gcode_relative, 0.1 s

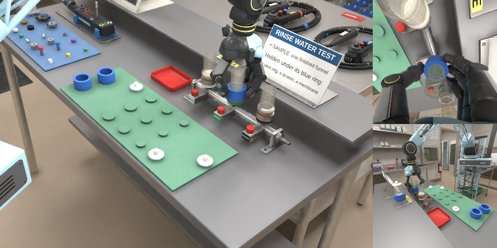R 797 -299 958, -1 0 -100, 71 -71 -1, 50, tips 0 -35 176, 30 26 176, 0 39 179, -30 25 176. Camera -231 -595 1626, 73 32 -60, 42 -91 4

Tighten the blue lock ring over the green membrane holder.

G91 G1 X0.4 Y0.7 Z-0.1 A0.1 B0.1 C-9.9 S35.6
